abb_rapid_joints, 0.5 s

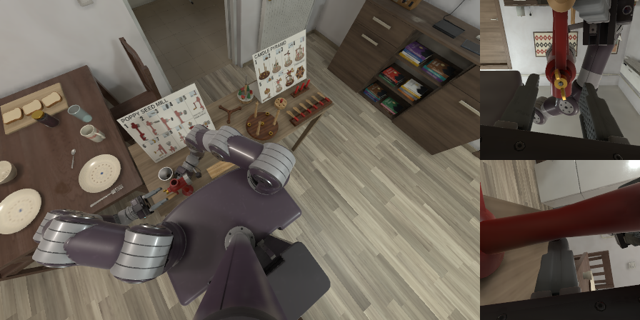R joints -24 101 11 55 -93 -79 108, 322 167 59, -40 90 -20, 1 22 98, 0. L joints 46 81 32 64 -136 -93 -10, 293 208 148, -1 -100 3, 98 0 20, 48. Torso joints 842. Base. Camera -11 -29 911, 30 -20 -93, -56 -83 0
T_ROB_R: MoveAbsJ [-23.9,101.4,10.7,55.3,-92.6,-78.7,108.1], vmax, fine, tool0;
T_ROB_R: g_MoveTo 0.0;
T_ROB_L: MoveAbsJ [46.0,81.5,32.1,64.0,-136.3,-93.1,-9.9], vmax, fine, tool0;
T_ROB_L: g_MoveTo 47.9;
Set_torso [841.6];
Set_base [0.0,0.0,0.0];

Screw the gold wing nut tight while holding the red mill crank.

T_ROB_R: MoveAbsJ [-23.6,101.4,10.7,55.3,-92.8,-78.8,108.1], vmax, fine, tool0;
T_ROB_L: MoveAbsJ [44.4,80.7,33.2,65.2,-134.7,-92.0,-10.9], vmax, fine, tool0;
Set_base [0.1,0.0,0.0];
